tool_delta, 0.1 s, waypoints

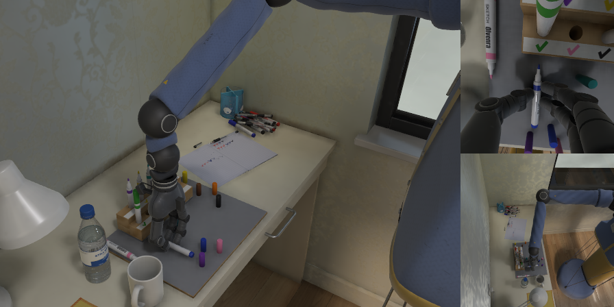R -135 888 914, 1 100 -2, 49 1 87, 9, tips 0 -17 177, 15 15 178, -15 15 178. Base. Camera 922, 2 56 83, 100 -3 0

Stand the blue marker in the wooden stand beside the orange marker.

R498501478500500500491t500505498i500497499m500496499 B500500500
